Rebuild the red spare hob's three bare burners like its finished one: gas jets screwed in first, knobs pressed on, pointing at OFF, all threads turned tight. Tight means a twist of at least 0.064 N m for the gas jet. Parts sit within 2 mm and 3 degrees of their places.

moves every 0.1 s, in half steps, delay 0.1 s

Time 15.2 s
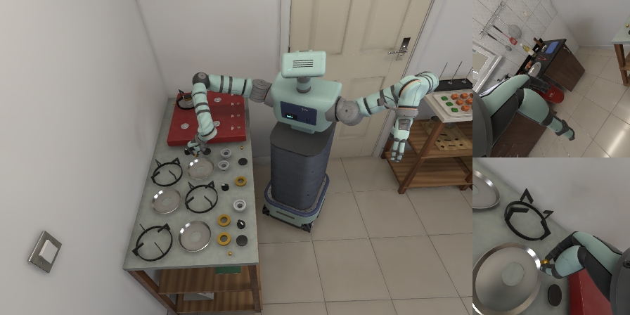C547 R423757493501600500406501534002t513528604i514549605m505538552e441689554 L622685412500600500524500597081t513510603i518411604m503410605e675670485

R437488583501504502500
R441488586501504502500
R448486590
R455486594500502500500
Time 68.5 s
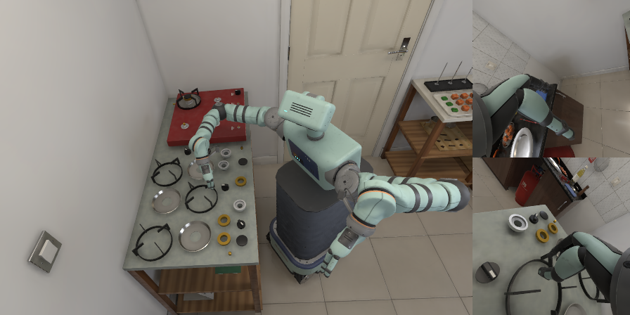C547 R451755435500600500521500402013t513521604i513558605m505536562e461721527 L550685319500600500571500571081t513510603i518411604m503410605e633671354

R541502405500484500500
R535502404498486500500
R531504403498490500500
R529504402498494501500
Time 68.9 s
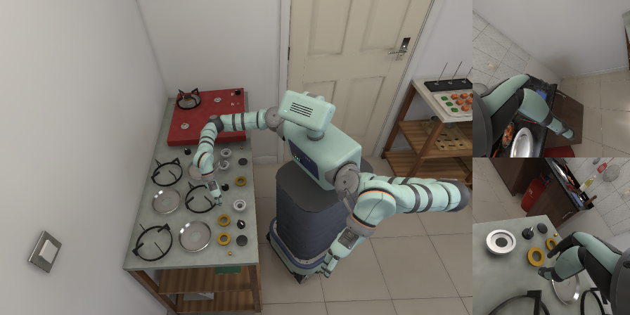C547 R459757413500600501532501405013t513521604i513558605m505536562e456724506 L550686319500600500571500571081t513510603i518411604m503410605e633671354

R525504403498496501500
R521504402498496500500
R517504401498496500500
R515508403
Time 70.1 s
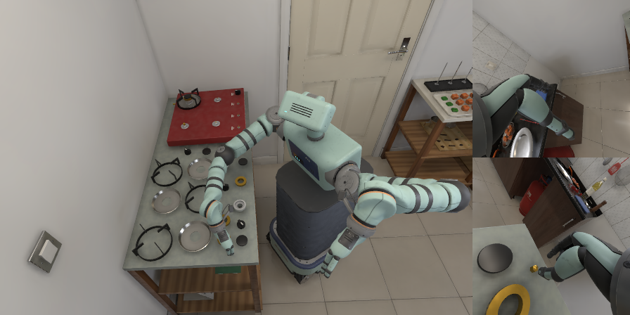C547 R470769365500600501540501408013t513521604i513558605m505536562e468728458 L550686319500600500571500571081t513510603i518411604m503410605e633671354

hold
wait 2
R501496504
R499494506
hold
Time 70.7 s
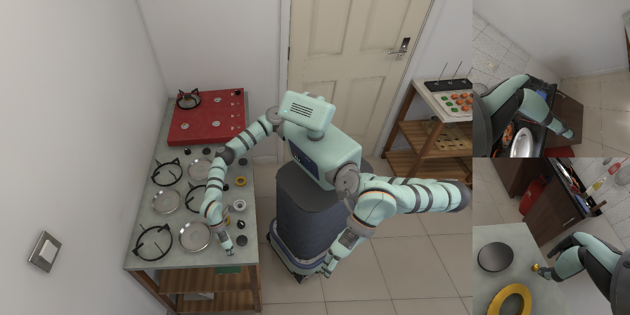C547 R470770365500600500540500408013t513521604i513558605m505536562e468728458 L550686319500600500571500571081t513510603i518411604m503410605e633671354

R501496504
hold
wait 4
R500508502498502500500
R499520504498504500500
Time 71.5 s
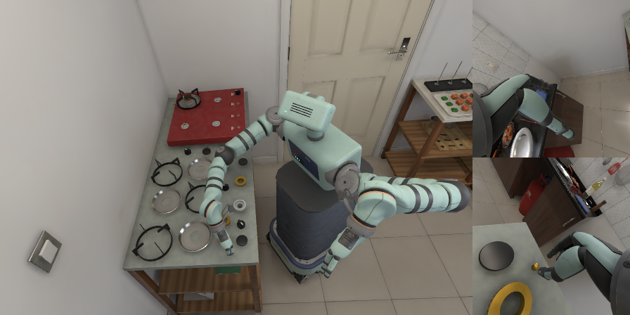C547 R469769365500600500540500408013t513521604i513558605m505536562e468728458 L550686319500600500571500571081t513510603i518411604m503410605e633671354

R501528504500504500500
R501532504500504500500t500503500i500497500
R501526502t500505500i500495500
R501516502t500505500i500495500
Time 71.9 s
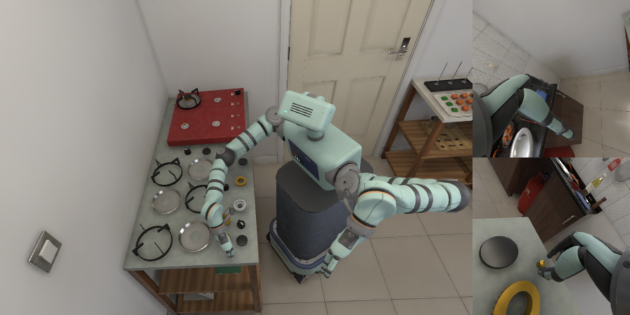C547 R469776366500600500537500407013t513522604i513557605m505536562e469732459 L550686319500600500571500571081t513510603i518411604m503410605e633671354

R501506504t500504500i501494500
Rt500504500i501494500
Rt500504500i501494500
Rt500501500i500498499
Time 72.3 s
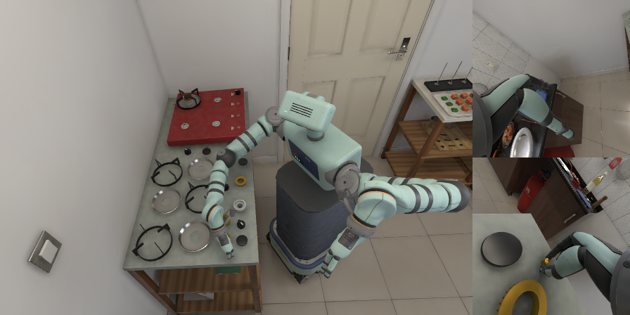C547 R469778366500600500537500407004t513527604i513551606m505536562e469733459 L550686319500600500571500571081t513510603i518411604m503410605e633671354

Rt500505499i500495498
Rt501509497i501491497m500500498
Rt501511496i502490496m500500497
hold
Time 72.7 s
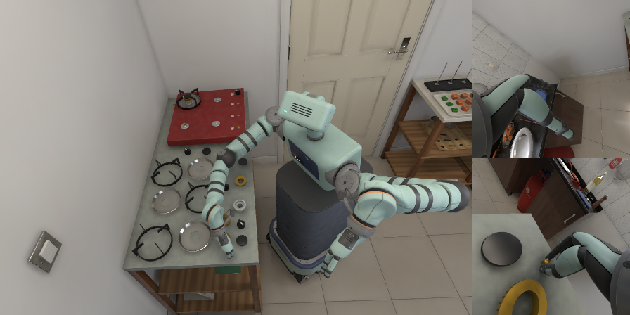C547 R469778366500600500537500407003t513527605i513549605m505536562e469733459 L550686319500600500571500571081t513510603i518411604m503410605e633671354

Rt501511496i502489496m500500497
Rt501511497
R501494502m500500497
R501484502
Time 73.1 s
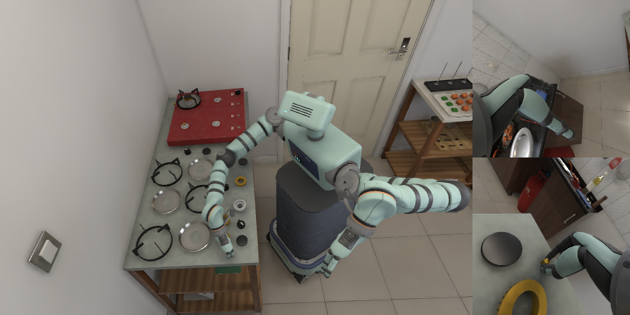C547 R469778366500600500537500407002t513528604i514549605m505536558e469733459 L550686319500600500571500571081t513510603i518411604m503410605e633671354

R501468504
R499452510m500500498
R501440521500498500500
R497434545500496500500
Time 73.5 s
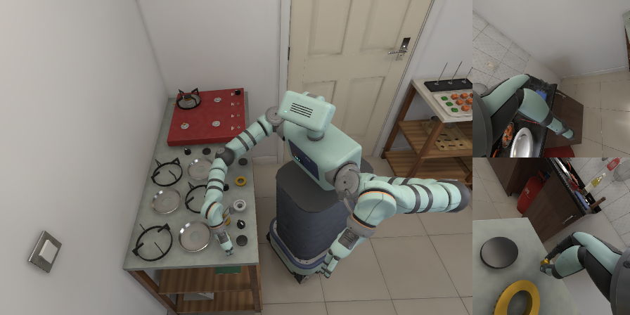C547 R469773366500600500537500407002t513528604i514548605m505536556e468730460 L550686319500600500571500571081t513510603i518411604m503410605e633671354

R494438571500496500500m500501498
R493456593500496498500
R491472607500496498500
R488482611500494498500
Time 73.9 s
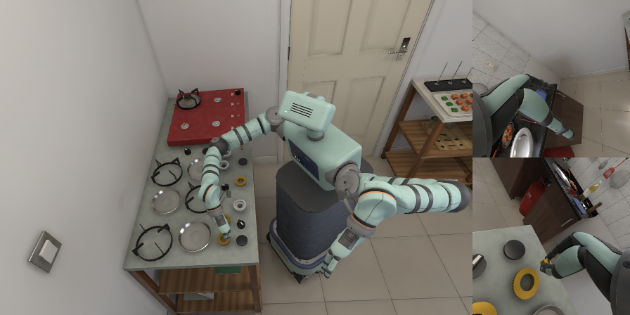C547 R468760380500600499539499408003t513528604i514548605m505537553e460725473 L550686319500600500571500571081t513510603i518411604m503410605e633671354

R488490612
R484492611502496499500t502512497i501490497
R480494610502496499500
R476494609
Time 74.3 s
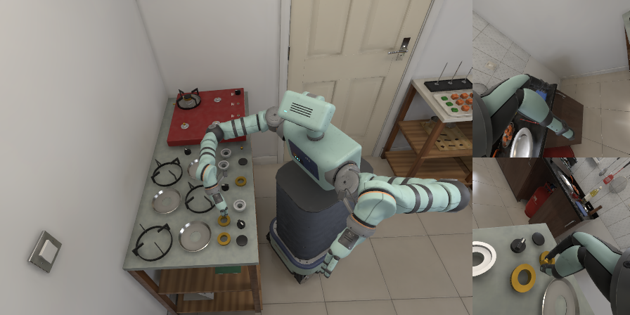C547 R464758404500600499542499409003t513528604i514549605m505538553e456725497 L550686319500600500571500571081t513510603i518411604m503410605e633671354

R472492608502504499500
R468492607500506500500
R466492607500506500500
R464494606502508499500
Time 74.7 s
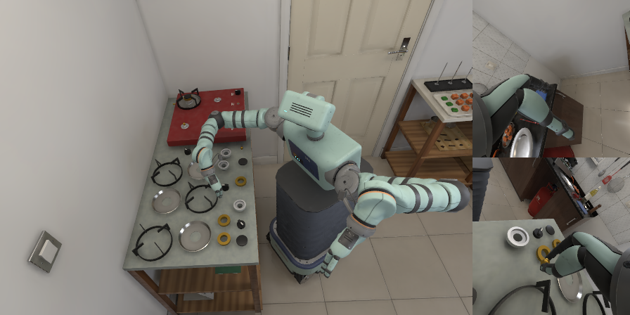C547 R458757427500600499540499408002t513529605i513549606m505537553e458723519 L550686319500600500571500571081t513510603i518411604m503410605e633671354

R464494606502508499500
R468492607500508498500
R472492608500508500500
R478492608502510500500
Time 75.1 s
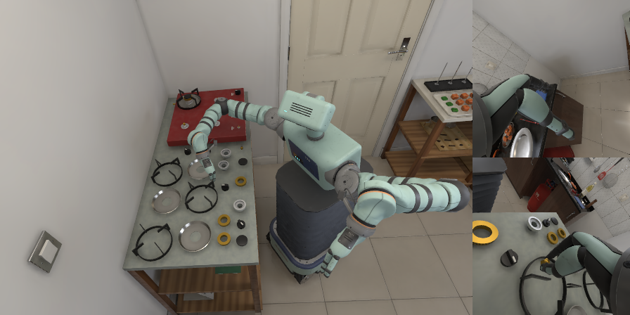C547 R450755451500600499535499406002t513529605i513549606m505537553e466717539 L550685319500600500571500571081t513510603i518411604m503410605e633671354

R484492610502514500500
R488494612502516499500
R492494612500516498500
R496492611500516500500
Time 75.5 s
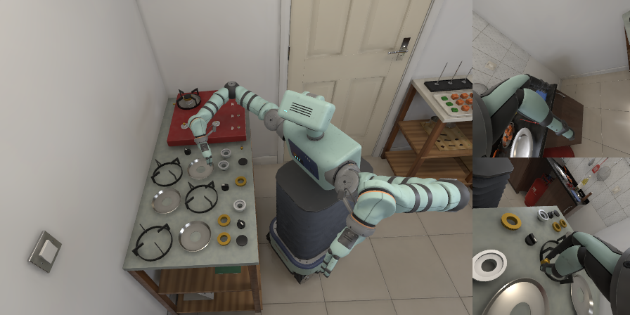C547 R445754475500600499525499403002t513529605i513549606m505537553e480703555 L550685319500600500571500571081t513510603i518411604m503410605e633671354

R499492609502516500500
R501492610502516500500e555420496
R501492610500516500500
R503490610500516498500
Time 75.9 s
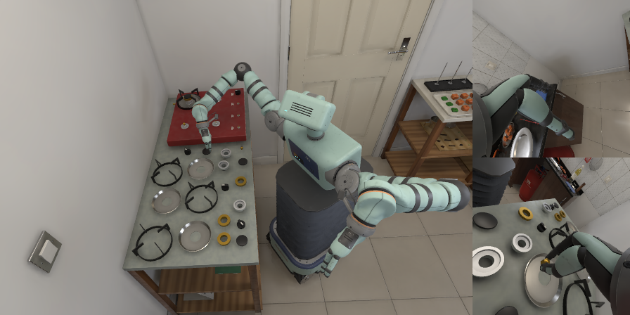C547 R444753499500600499513499401002t513529605i513549606m505537553e496680556 L550685319500600500571500571081t513510603i518411604m503410605e633671353

R505492611502514499500
R507492609502510499500
R509492608500510498500
R509494608500510500500
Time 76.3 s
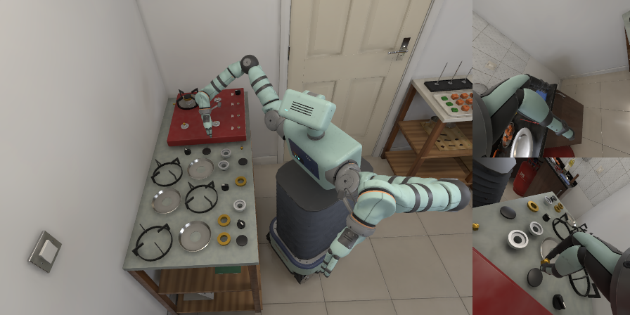C547 R444752524500600500502500400002t513529605i513549606m505537553e504673556 L550685319500600500571500571081t513510603i518411604m503410605e633671353

R512494606502508500500
R513496602502508499500
R511498594500508498500
R509502579500506498500
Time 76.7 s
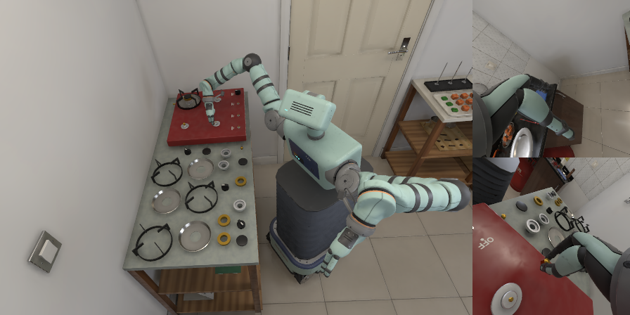C547 R446750547499600500494499400002t513529605i513549606m505537553e507672557 L550685319500600500571500571081t513510603i518411604m503410605e633671353

R507508560500506498500
R506516534
R505518512
R504512501
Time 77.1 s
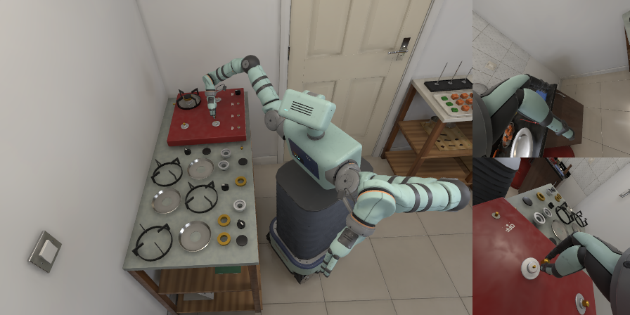C547 R447753561499600499490499400002t513529605i513549606m505537553e505675558 L550685319500600500571500571081t513510603i518411604m503410605e633671353

hold
hold
hold
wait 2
R503496497
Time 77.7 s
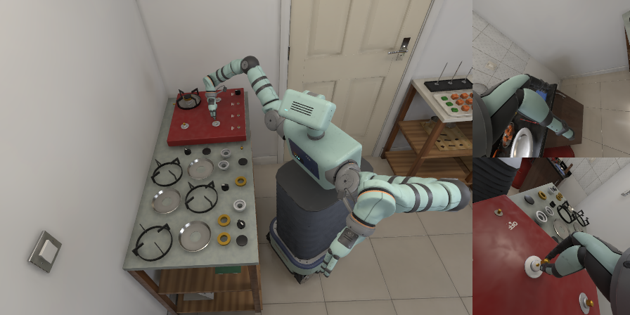C547 R447754561500600500490499400002t513529605i513549606m505537553e504676558 L550685319500600500571500571081t513510603i518411604m503410605e633670353

hold
hold
hold
R502498500500478500500
R502498500500450500500
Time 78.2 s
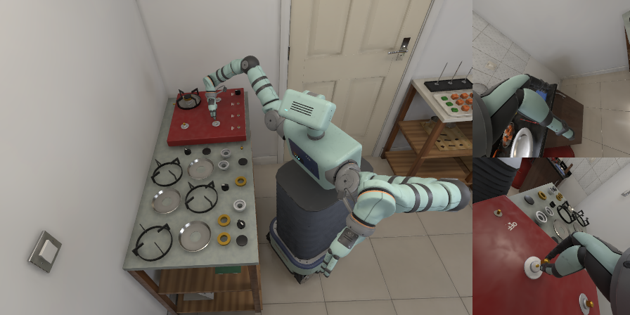C547 R448754561500600500490500400002t513529605i513549606m505537553e504675558 L550685319500600500571500571081t513510603i518411604m503410605e633670353

R502498500500426500500
R502498499502410500500
R500498498502402500500
R502496500500400498500
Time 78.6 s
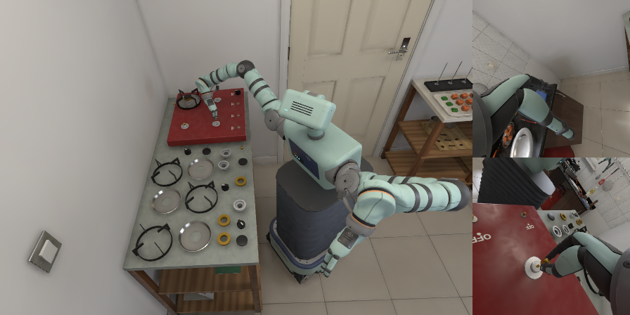C547 R448755561500600500542500409002t513529605i513549606m505537553e498682559 L550685319500600500571500571081t513510603i518411604m503410605e633671353

R502496500500402498500
R502496499500402500500
R502498499500400500500
R502498499502400500500
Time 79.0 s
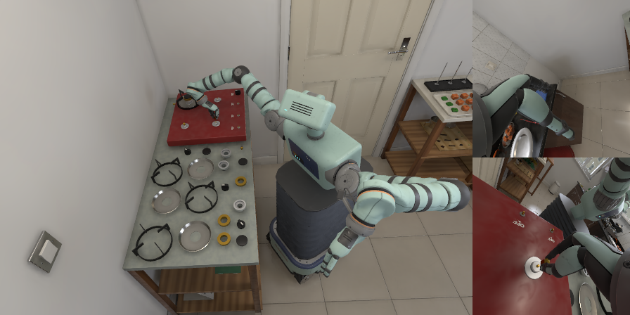C547 R447754561500600500593500463002t513529605i513549606m505537553e492688558 L550685319500600500571500571081t513510603i518411604m503410605e633670353

R504496501502400500500
R504496501500400500500e515480500
R502496500500402500500
R502496500500402500500
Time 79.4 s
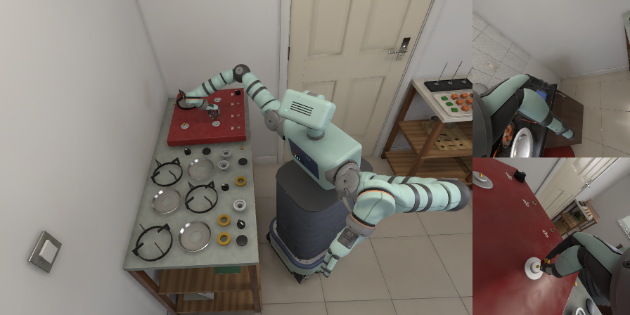C547 R447755561500600500592500539002t513529605i513549606m505537553e494685558 L550685319500600500571500571081t513510603i518411604m503410605e633670353

R504496501500402500500t500510496i502488496
R504496499500402502500
R504496499500402502500e550460496
R502496500500402500500
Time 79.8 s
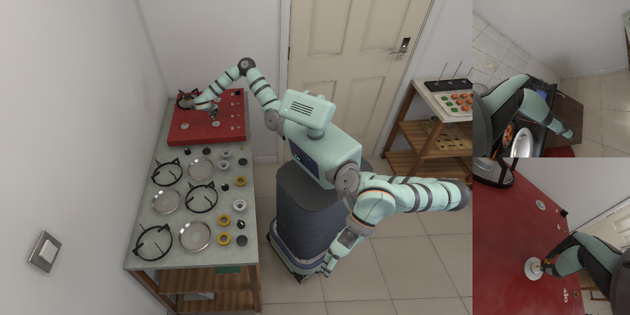C547 R447754561500600500539500592002t512528604i513549606m505537553e501675556 L550685319500600500571500571081t513510603i518411604m503410605e633670353

R501496502500402500500
R502498500498404500500
R502498500498420500500e555484502
R502496500500442502500
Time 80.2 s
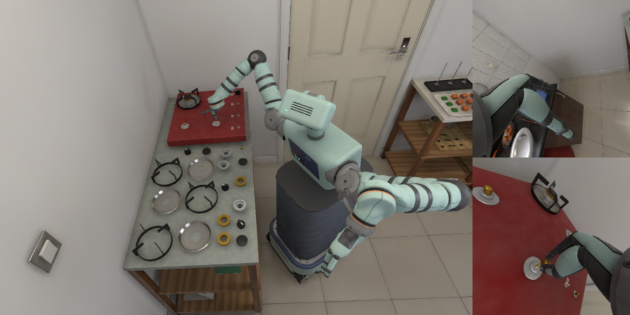C547 R448755560501600500465500594002t512528604i513549606m505537553e514667555 L550685319500600500571500571081t513510603i518411604m503410605e633671353

R500496500500470502500t503511497
hold
hold
hold
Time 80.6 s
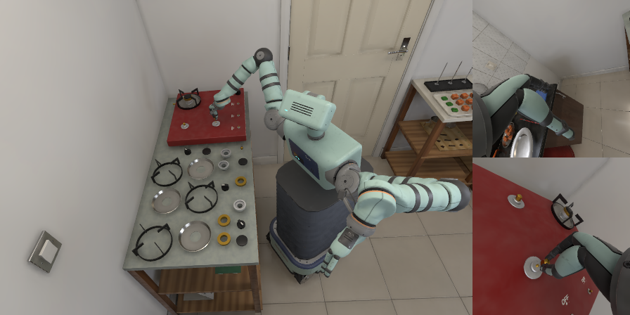C547 R448754560500600500441500581002t513528604i513549606m505537553e520666556 L550685319500600500571500571081t513510603i518411604m503410605e633671353

hold
hold
hold
R502498500500498500500
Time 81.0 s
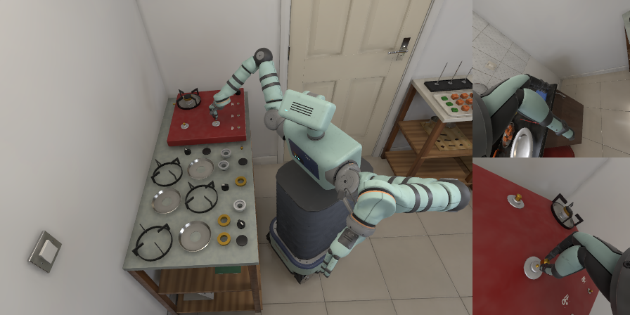C547 R448754560500600500441500581002t514528604i513549606m505537553e520666556 L550685319500600500571500571081t513510603i518411604m503410605e633671353

hold
hold
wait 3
R501510502
R503522505
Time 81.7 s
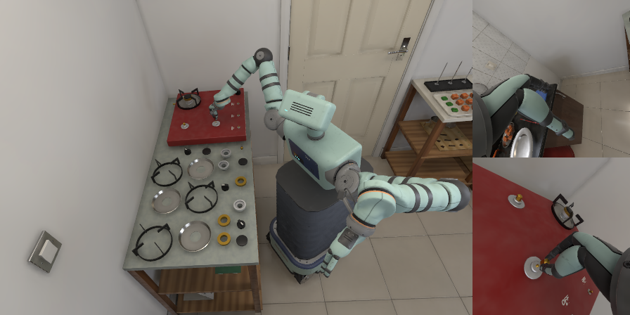C547 R448754560500600500440500580002t514528604i513549606m505537553e520666556 L550685319500600500571500571081t513510603i518411604m503410605e633671353

R501522504t500511496
R501516502
R502508500
hold
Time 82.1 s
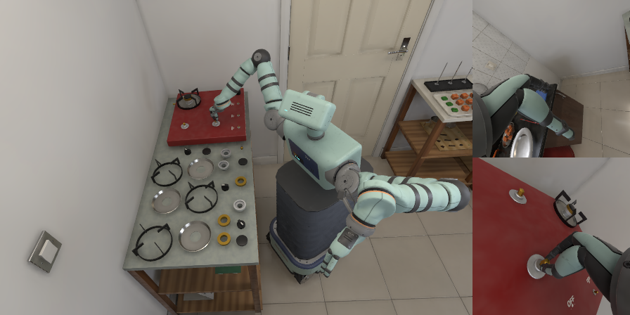C547 R448759561500600500440500580002t513528604i514549606m505537553e517668557 L550685319500600500571500571081t513510603i518411604m503410605e633671353

hold
hold
hold
R502500500500524500500t502512496
R504500501500552500500i502488495
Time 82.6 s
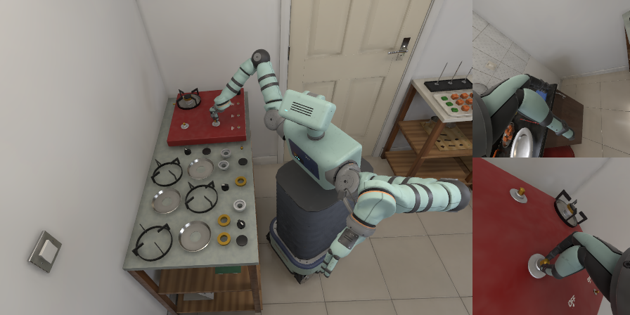C547 R448760561500600500443500582002t513528604i514549606m505537553e517668557 L550685319500600500571500571081t513510603i518411604m503410605e633671353

R502500500500578500500e453526506
R502498500500598500500
R502500500500606500500
R502500499500606500500
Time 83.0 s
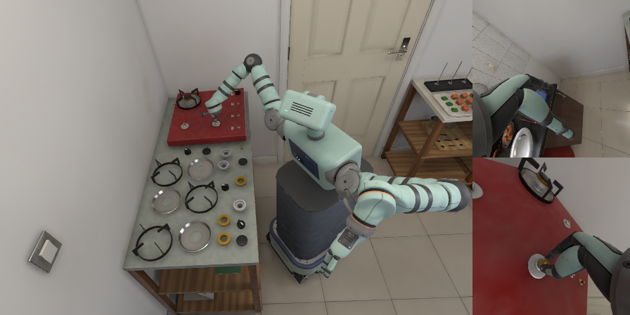C547 R448760561500600500502500600002t512528604i514548605m505537553e508673557 L550686319500600500571500571081t513510603i518411604m503410605e633671353

R502500499500606500500
R502500499500606500500
R502500499500606500500
R502500499500606500500
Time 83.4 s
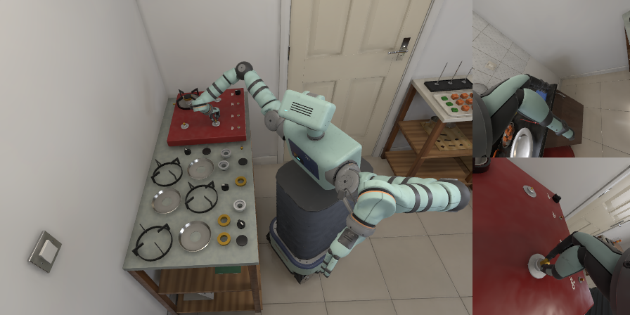C547 R448760560500600500574500567002t512528604i514548605m505537553e496682558 L550685319500600500571500571081t513510603i518411604m503410605e633671353

R500500498500606500500
R500500498500606500500
R500500500500606500500
R500498500500606500500
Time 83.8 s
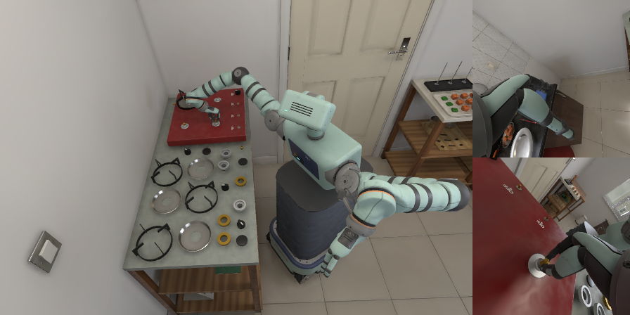C547 R448760560500600500600500492002t513528604i514548605m505537553e491689558 L550685319500600500571500571081t513510603i518411604m503410605e633671353

R500498500500608500500
R500500500500606500500
R500498502500606500500e527478507
R500498502500606502500
